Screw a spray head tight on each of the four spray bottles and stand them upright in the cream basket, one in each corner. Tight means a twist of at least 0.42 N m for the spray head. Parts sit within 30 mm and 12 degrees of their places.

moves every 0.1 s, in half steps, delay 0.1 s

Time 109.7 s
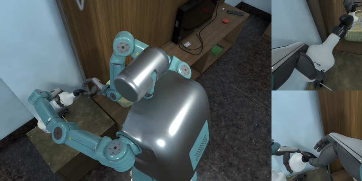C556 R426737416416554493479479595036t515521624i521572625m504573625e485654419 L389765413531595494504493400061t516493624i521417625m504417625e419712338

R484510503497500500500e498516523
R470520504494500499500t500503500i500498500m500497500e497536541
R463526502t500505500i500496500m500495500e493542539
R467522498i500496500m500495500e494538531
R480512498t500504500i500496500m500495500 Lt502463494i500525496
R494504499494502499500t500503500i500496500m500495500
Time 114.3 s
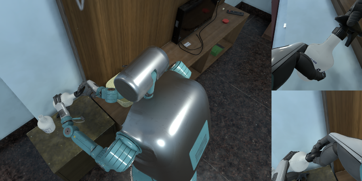C556 R417743416417554491477481595014t504530623i525550623m507567626e520750433 L387764416483537591554581477055t513490624i523420625m504420625e461759321

R500496500497502500500 Lt505475498i498515499m500507499
Rt526539481m499479491 Lt506476498i498514499
Rm500481492 Lt506477499m499506499
Ri495485492m500479491 Lt506476498
R502496499496504501500 Lt506474497i498517498m499507498
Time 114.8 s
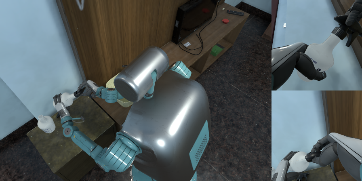C556 R417743416417555491477481595014t506530623i525551623m506567626e520750433 L387764416483538591554581476057t514491624i523419625m504420625e461759321

R502496499483512498500 Lt506471496i498518497m500508498
R502498499469520497500i500484492 Lt506470496i497519497
R502498499469520497500 Lt507470496
R502498499476516496500t530540481i502487494m499479490e481502474 Lt507471497i497517498
R502498499482512497500i503489495 Lt508472497i498516498
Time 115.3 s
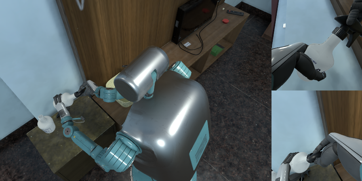C556 R417743416416554491487496599014t498529622i517551623m506566626e518751428 L388764416483538591553581476056t513491623i522420625m504420625e461759321

R502496499489508499500 L496494501t508473497
Ri499487493m499481491
R501496502494504499500 Lt508474497i498515498m499507498
hold
R502498499i497486492m498479490
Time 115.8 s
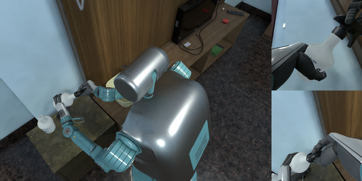C556 R417743416416554491491503600014t501531622i523550623m506568626e516751426 L387764416483538591553581476056t515491624i522420625m504420625e460759321

hold
Lt508474498m500506499
Ri499487493m499479491
hold
R500498500502500499500t521531489i499490495m499484494 Lt508475498i498514499
R500498500530482502500t509511498i499497498m499494498
